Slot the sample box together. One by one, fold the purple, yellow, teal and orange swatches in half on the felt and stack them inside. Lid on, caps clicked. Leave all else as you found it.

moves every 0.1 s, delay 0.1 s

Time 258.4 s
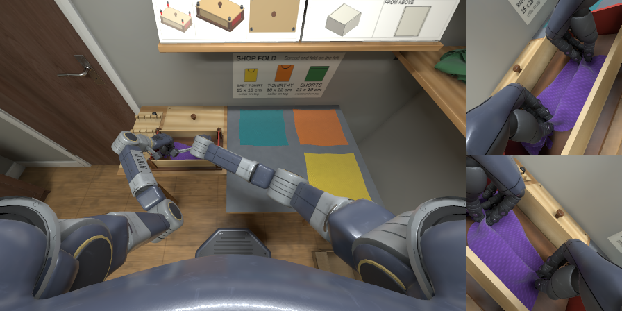C560 R462676352500600500475500597000t515536626i522550625m504552626r487548622l473549609e537618288 L425676353501600500448500414000t515463625i521448626m503448626r487453621l472451609e449630268 E500560

Rt505541479
L501502499
hold
Rm497487493
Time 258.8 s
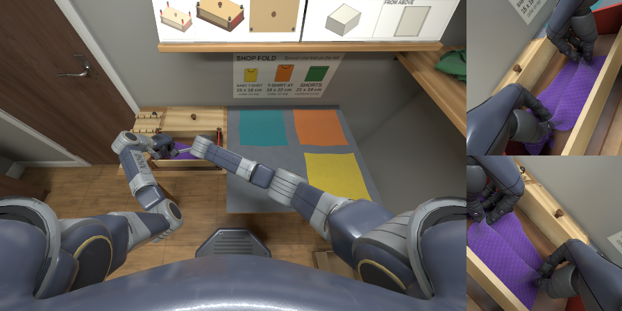C560 R462676353500600500475500597000t516537625i522551626m508552626r487547621l473549609e538618288 L425676353500600500448500414000t516462625i521448626m509448626r487453621l472452609e449630268 E500560

R500502499 L502502498
hold
hold
R500502499 L502502499
hold
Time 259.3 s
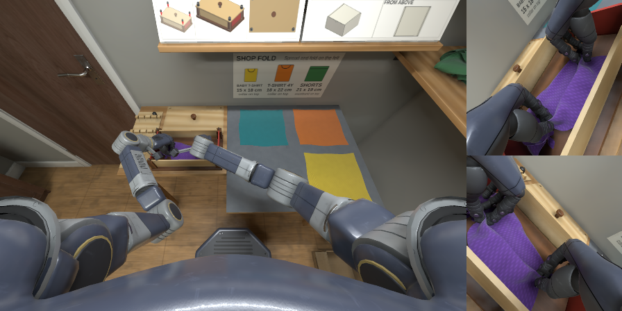C560 R462676353500600500476500597000t516537625i522551626m508552626r487547621l473549609e537618288 L425676353500600500448500414000t516462625i521448626m509448626r487453621l472452609e449630268 E500560

hold
R500502499
L502502499
hold
R500502499 L502502498
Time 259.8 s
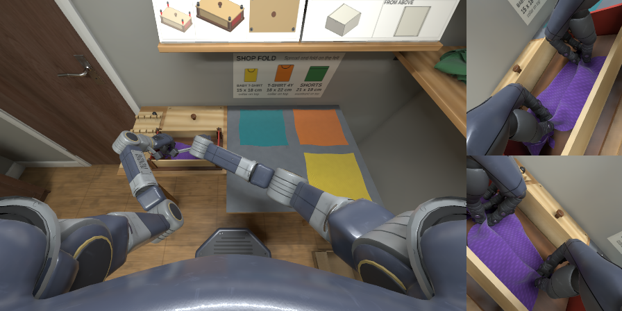C560 R462676353500600500476500597000t516537625i522551626m508552626r487547621l473549609e537618288 L425676353500600500448500414000t516462625i521448626m509448626r487453621l472452609e449630268 E500560

hold
hold
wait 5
R500498499 L501498499
R500494499 L501494499
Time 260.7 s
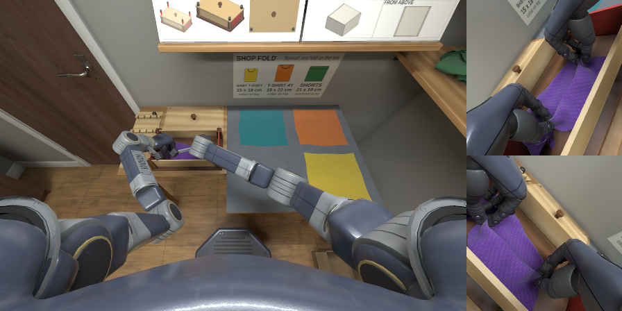C560 R462676353500600500476500597000t516537625i522551626m508552627r487547621l473549609e537618288 L425676353500600500448500414000t516462625i521448626m509448626r487453621l472452609e449630267 E500560

R500488500 L501488500
R501483500 L501483500
R501481500 L501481500
R501482500 L501482500
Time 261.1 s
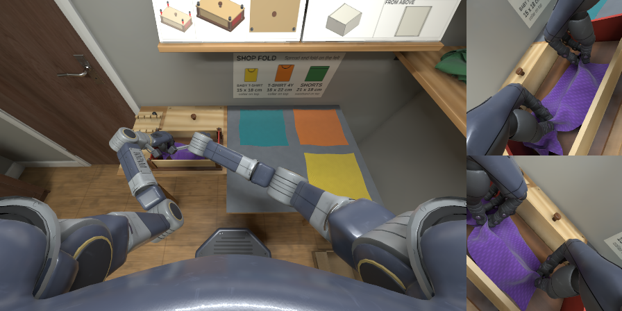C560 R462671353500600500475500597000t516537625i522551626m508552627r487547621l473549609e538617288 L426671353500600500448500414000t516462625i521447626m509448626r487453621l472452609e449630268 E500560

R501482500e502496507 L501482501
R501483500 L501483501
R501486500 L500486500
R501490500 L500489499
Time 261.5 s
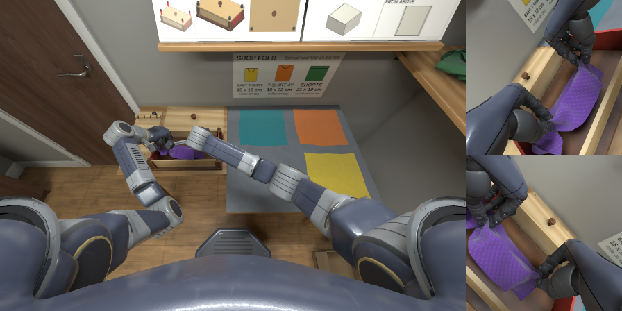C560 R462663353500600500475500597000t516537625i522551626m508552627r487547621l473549609e539616290 L426663353500600500448500414000t516462625i521447626m509448626r487453621l472452609e449629270 E500560

R501494500
hold
hold
hold
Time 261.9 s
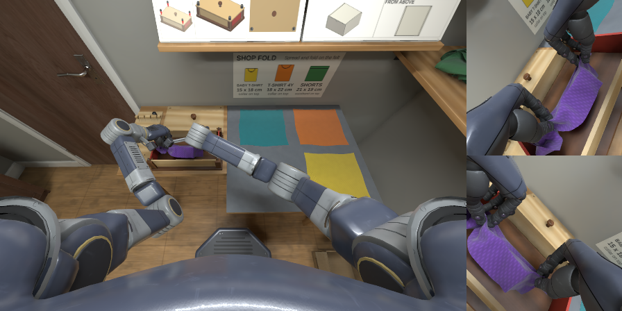C560 R462661353500600500475500597000t516537625i522551626m508552627r487547621l473549609e538615291 L426661353500600500448500414000t516462625i521447626m509448626r487453621l472452609e449629270 E500560

hold
hold
hold
hold
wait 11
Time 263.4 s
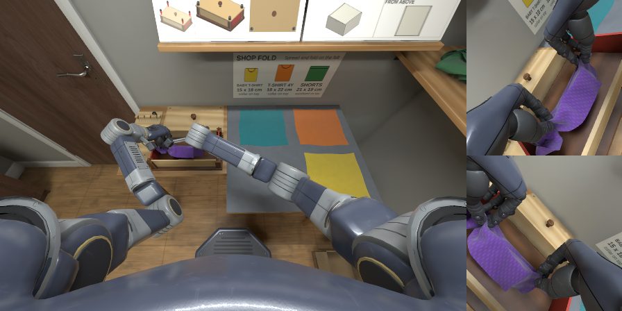C560 R462661353500600500475500597000t516537625i522551626m508552627r487547621l473549609e538615291 L426661353500600500448500414000t516462625i521447626m509448626r487453621l472452609e449629270 E500560

hold
hold
hold
hold
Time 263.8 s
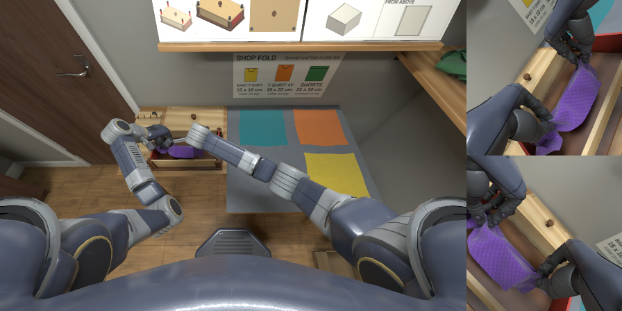C560 R462661353500600500475500597000t516537625i522551626m508552627r487547621l473549609e538615291 L426661353500600500448500414000t516462625i521447626m509448626r487453621l472452609e449629270 E500560

hold
hold
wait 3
R501494498501500500500 L501493499501499500500
R501488498502500500500 L501487498502499499500
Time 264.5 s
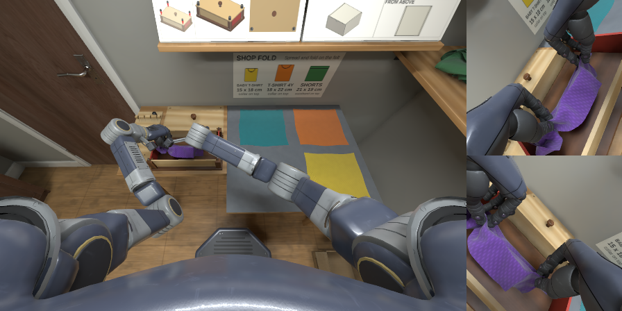C560 R462661353500600500475500597000t516537625i522551626m508552627r487547621l473549609e538615291 L426661353500600500448500414000t516462625i521447626m509448626r487453621l472452609e449629270 E500560

R501481497504500501500 L501480497503500498500
R502477497505499501500 L500475497504500498500e503498505
R501475497505499501500 L500472498505499498500
R501475497504499502500 L501473498504499498500
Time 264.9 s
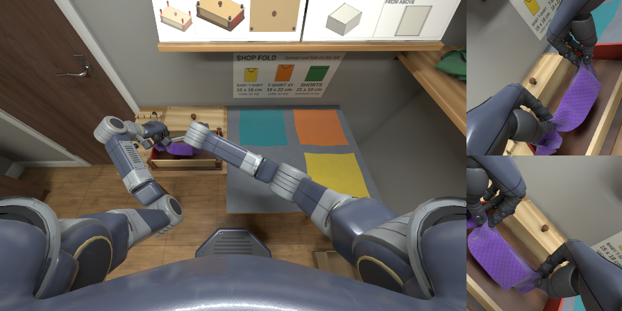C560 R462654353499600505475494597000t516537625i522551626m508552627r487547621l473549609e540616290 L426654353503600504449505414000t516462625i521447626m509448626r487453621l472452609e450629271 E500560

R501475497504499502500 L500473497504499497500
R502475497505500501500 L500473497504499497500
R501474497505500501500 L500473498504500498500
R501475497505499501500 L500473498504500498500
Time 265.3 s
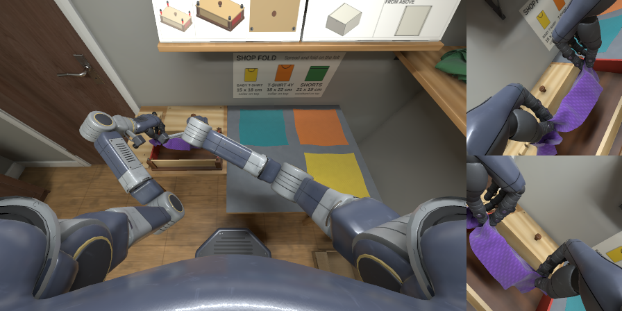C560 R462643352497599512474487596000t516537625i522551626m508552627r487547621l473549609e541616290 L425642352506599511451513414000t516462625i521447626m509448626r487453621l472452609e449628273 E500560

R501475497505499501500 L500473497504499497500
R501475497505499501500e502495506 L500473497504499497500
R502474497504499501500 L501473498505500498500
R502476497504499501500 L501475497504500498500
